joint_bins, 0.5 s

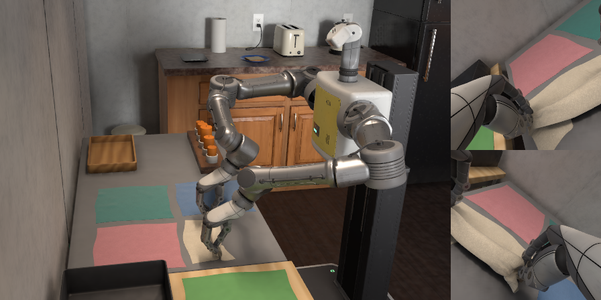R joints 94 9 -83 78 -125 80 -86, 577 198 45, 1 0 -100, 100 0 1, 0, tips 18 49 131, 24 64 134, 6 54 136, -11 53 131. L joints 57 87 -67 106 -114 45 -135, 593 394 47, 1 0 -100, -100 0 -1, 0, tips 19 -54 130, 24 -67 135, 7 -59 134, -11 -60 131. Torso joints 634. Base. Camera 862 1627 853, -21 -90 -38, -98 22 3

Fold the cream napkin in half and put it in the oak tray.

128 128 128 128 128 128 128 0 128 128 128 128 128 128 128 128 128 128 128 128 128 128 128 128 128 128 128 0 128 128 128 128 128 128 128 128 128 128 128 128 128 128 128 128
